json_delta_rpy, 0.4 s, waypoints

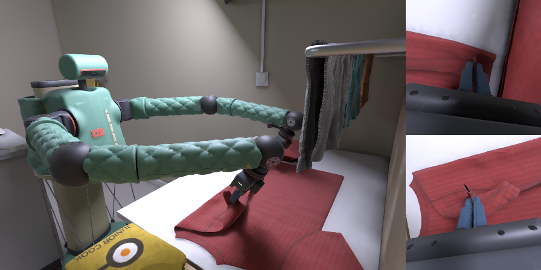R 916 -222 878, -47 14 -87, 28 96 0, 4. L 975 239 859, -48 14 -87, 28 96 0, 6. Base. Camera 1086 -845 1285, -38 88 -29, 92 39 -4

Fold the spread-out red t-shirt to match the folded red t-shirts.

{"right": {"position": {"x": -41.7, "y": 12.2, "z": 37.1}, "rotation": {"roll": 0.1, "pitch": -0.4, "yaw": -0.1}, "grip": 0.00}, "left": {"position": {"x": -22.8, "y": 8.6, "z": 16.2}, "rotation": {"roll": 0.2, "pitch": -0.5, "yaw": -0.1}, "grip": 0.07}}
